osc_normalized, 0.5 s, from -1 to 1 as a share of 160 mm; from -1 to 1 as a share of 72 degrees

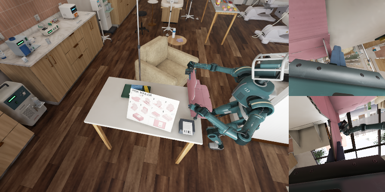R 552 -127 992, -1 99 -17, -100 0 4, 3. L 543 155 894, 35 -70 -62, 89 4 46, 0. Base. Camera 826 972 1929, 13 -63 -76, -98 -20 0

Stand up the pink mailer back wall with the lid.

[0.000, 0.000, 0.000, 0.000, 0.000, 0.000, 1.00, -0.240, -0.158, 0.009, 0.300, -0.368, -0.154, 1.00, 0.000, 0.000, 0.000]
